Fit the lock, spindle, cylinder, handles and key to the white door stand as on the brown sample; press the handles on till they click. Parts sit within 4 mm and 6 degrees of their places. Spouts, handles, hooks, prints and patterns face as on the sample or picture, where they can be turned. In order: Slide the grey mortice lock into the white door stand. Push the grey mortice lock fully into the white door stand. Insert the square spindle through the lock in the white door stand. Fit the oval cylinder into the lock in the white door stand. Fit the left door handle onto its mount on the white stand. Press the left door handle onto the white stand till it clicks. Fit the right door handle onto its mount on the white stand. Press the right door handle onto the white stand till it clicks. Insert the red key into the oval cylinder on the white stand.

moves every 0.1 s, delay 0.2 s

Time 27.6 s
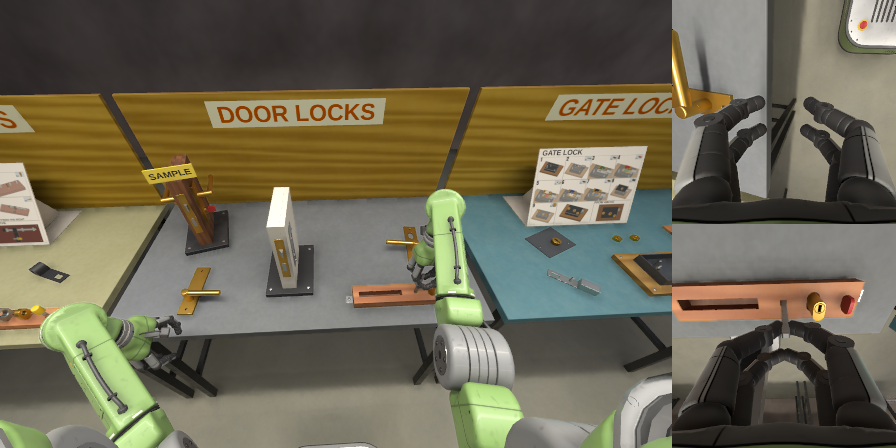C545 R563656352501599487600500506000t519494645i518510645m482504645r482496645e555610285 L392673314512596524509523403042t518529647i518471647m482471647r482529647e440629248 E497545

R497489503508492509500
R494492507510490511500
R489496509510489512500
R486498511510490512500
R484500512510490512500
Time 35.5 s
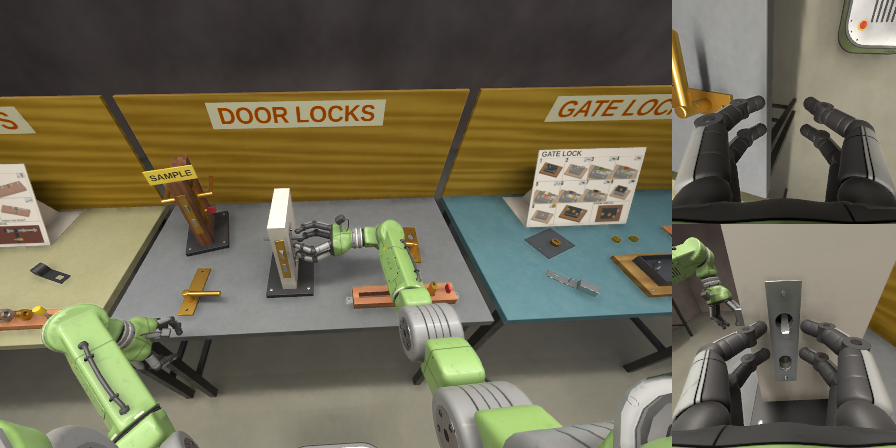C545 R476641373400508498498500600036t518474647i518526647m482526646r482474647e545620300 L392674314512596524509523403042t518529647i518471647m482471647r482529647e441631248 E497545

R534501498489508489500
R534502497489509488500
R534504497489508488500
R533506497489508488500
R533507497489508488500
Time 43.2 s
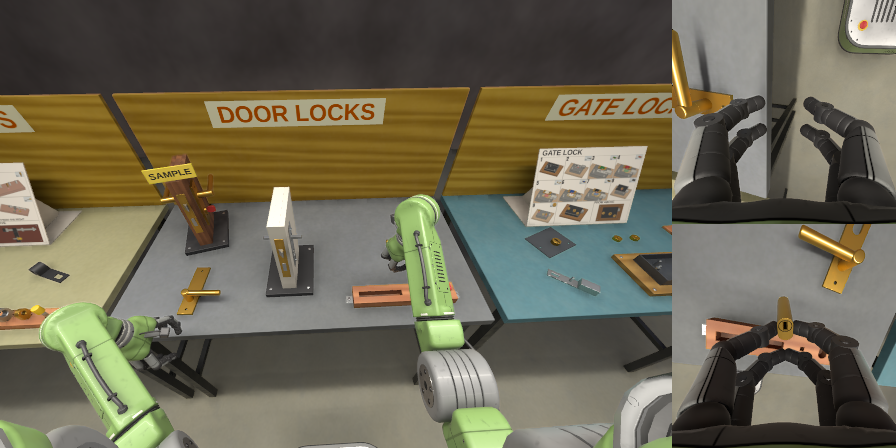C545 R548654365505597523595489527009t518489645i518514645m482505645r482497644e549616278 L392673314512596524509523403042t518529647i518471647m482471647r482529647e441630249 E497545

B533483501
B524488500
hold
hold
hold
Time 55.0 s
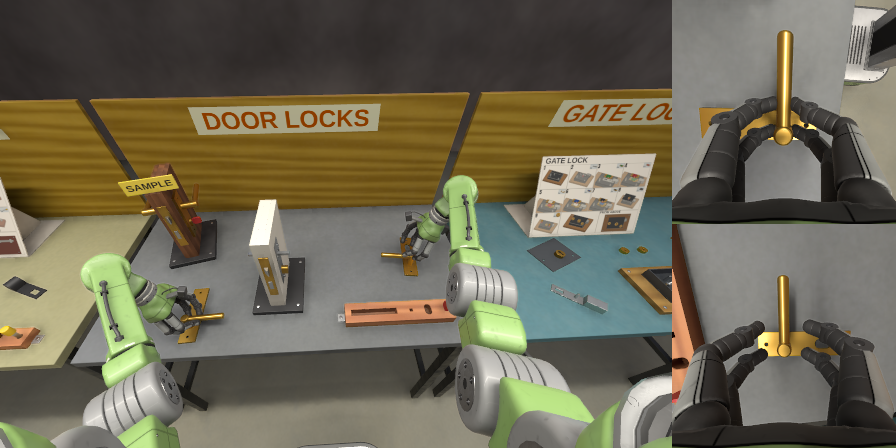C545 R562664387465594502507500600042t518471646i518529646m482529647r482472646e566604311 L400675331534594503510500401009t518512645i518487645m482484645r482515645e427616269 E497545

hold
L500493499
L500482499499498499500
L501476500498495495500
L501476504498491491500
L503480508497487488500
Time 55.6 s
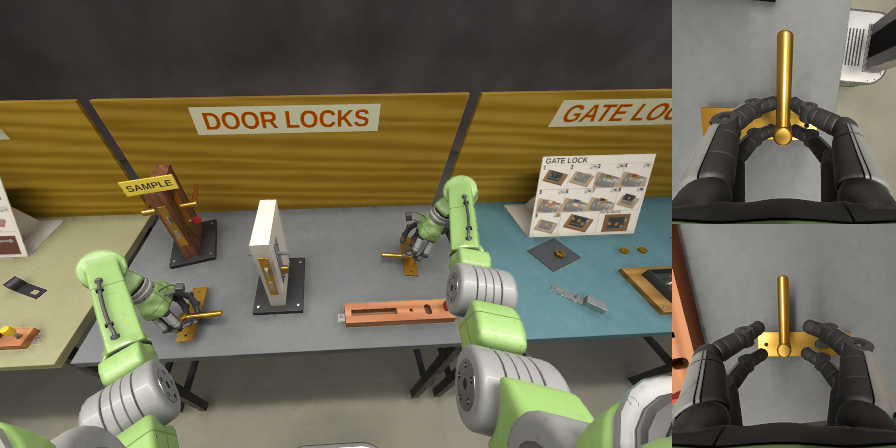C545 R562664387465594502507500600042t518471646i518529646m482529647r482472646e566604311 L400671331535594503512499401009t518511645i518487645m482484645r482514645e427615269 E497545

L505483512496486487500
L507485515495486487500
L508487516495487487500
L509489516495487487500
L510490516495487486500
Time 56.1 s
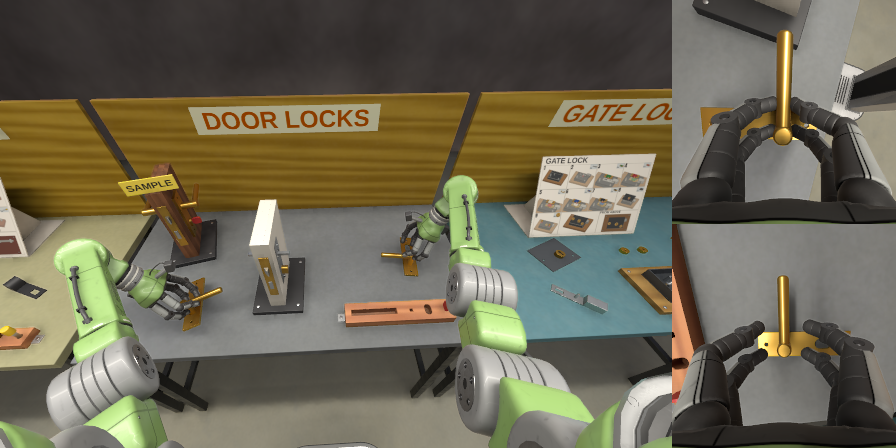C545 R562664387465594502507500600042t518471646i518529646m482529647r482472646e566604310 L403661337554584507533487407009t518511645i518487645m482484645r482514645e421604274 E497545

L510490515495487486500
L510491514494487487500
L510491513494488487500
L511490513493488486500t500461471i500552451r500447454
L511489512493488486500
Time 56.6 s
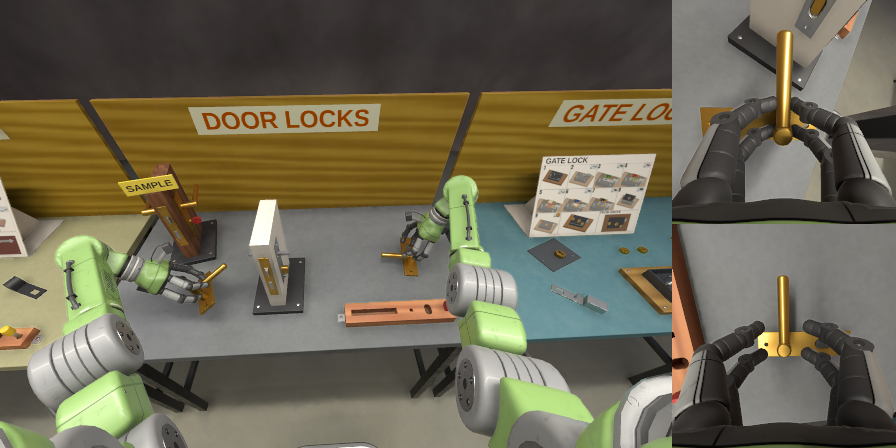C545 R562664387465594502507500600042t518471646i518529646m482529647r482472646e566604310 L409656346570570513548467419009t518511645i518487645m482484645r482514645e415598280 E497545

L511490511492489487500
L510490509492489487500
L510489508492489486500
L509488508491490486500
L509488507490491486500
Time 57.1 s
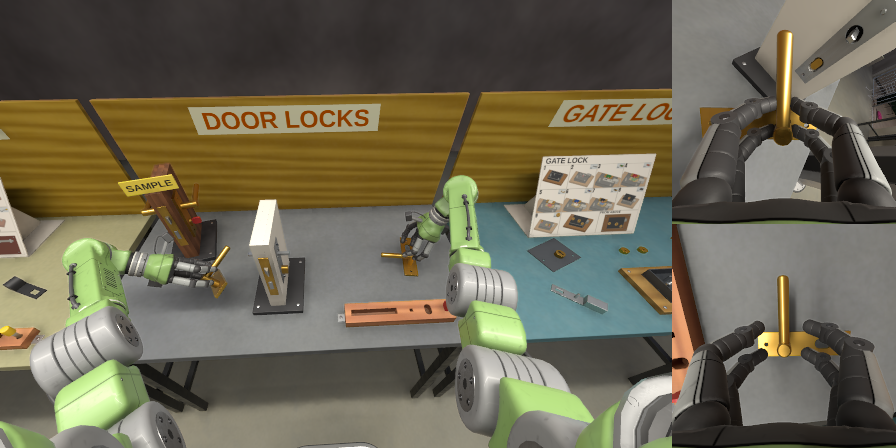C545 R562664387465594502507500600042t518471646i518529646m482529647r482472646e566604310 L414650353582553520552443436009t518511645i518487645m482484645r482514645e412598283 E497545

L508487506490491486500
L507487505490491486500
L507487504490491486500
L507488503490492485500
L507488503489493485500
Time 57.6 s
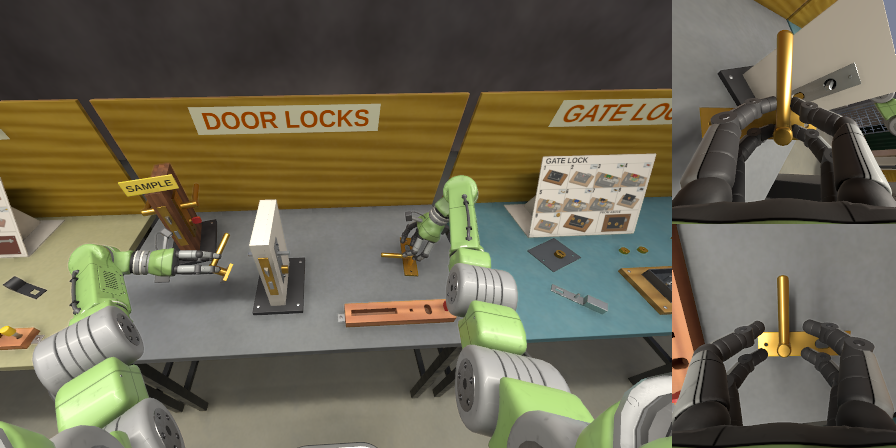C545 R562664387465594502507500600042t518471646i518529646m482529647r482472646e566604310 L419643357590535527543421457009t518511645i518487645m482484645r482514645e411600284 E497545

L507489503489494485500
L508490502489494485500
L510491502489494485500
L511492501489495485500
L513494500489496485500
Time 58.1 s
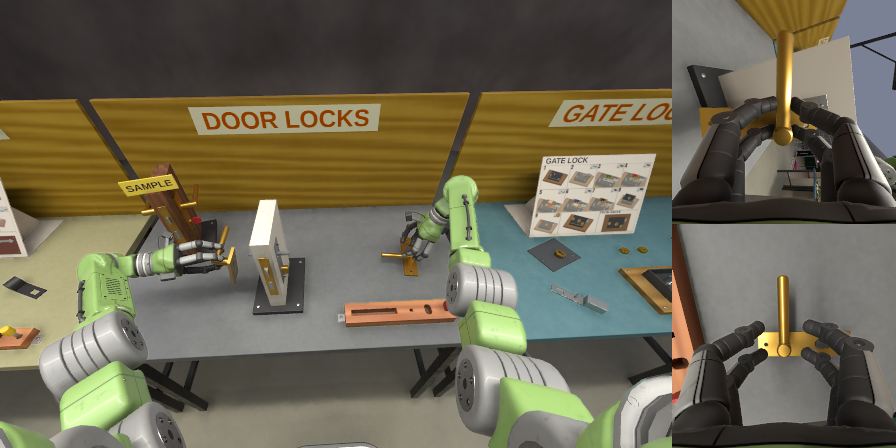C545 R562664387465594502507500600042t518471646i518529646m482529647r482472646e566604310 L423637359593516533523405480009t518511645i518487645m482484645r482514645e412602283 E497545

L512496500490496486500
L510498499492496488500
L507499499494497492500
hold
hold
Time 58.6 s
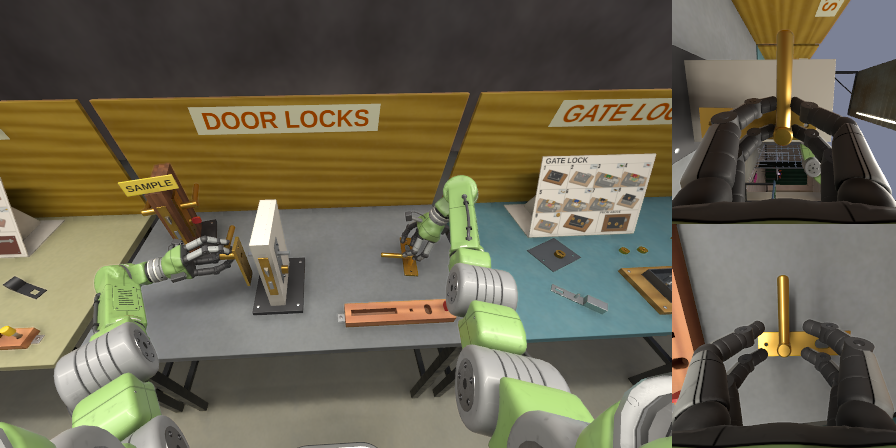C545 R562664387465594502507500600042t518471646i518529646m482529647r482472646e566604310 L428635360592500539501400499009t518511645i518487645m482484645r482514645e416606281 E497545

hold
L505499498500502500500e502504500
Re500501500 L510499498500503499500e505507500
Re500499500 L511499499e506508499
Re500497501 L510498500e507507497
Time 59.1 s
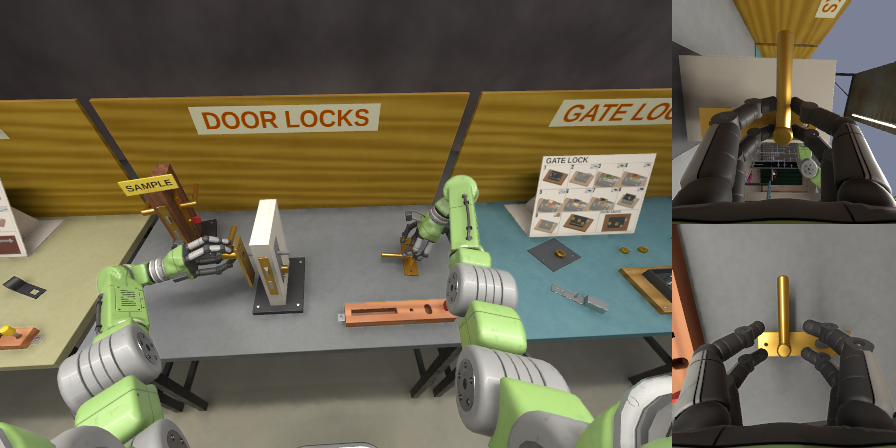C545 R562663387465594502507500600042t518471646i518529646m482529647r482472646e566603310 L431634360593499537499400500009t518511645i518487645m482484645r482514645e418607280 E497545

Re500497501 L512499499e509510495
L514499499
L514499499
L512499499
L510500499
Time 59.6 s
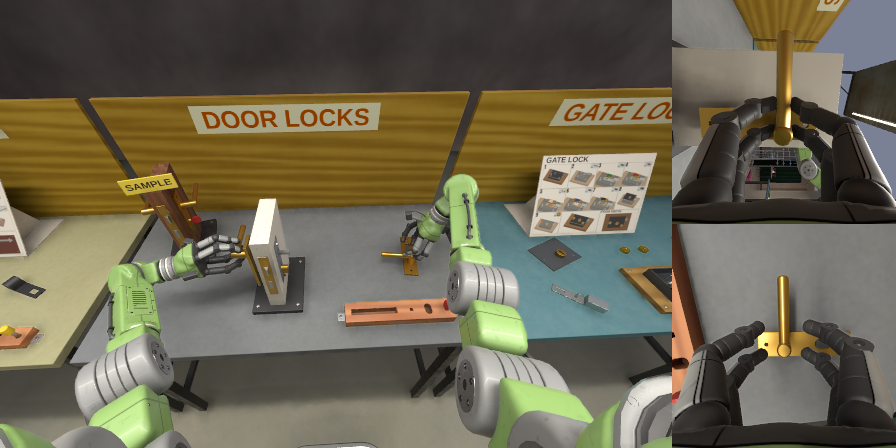C545 R562663387465594502507500600042t518471646i518529646m482529647r482472646e566602311 L436633360593499537499400500009t518511645i518487645m482484645r482514645e422611278 E497545

L508500499
R500500499 L505500499
hold
hold
hold
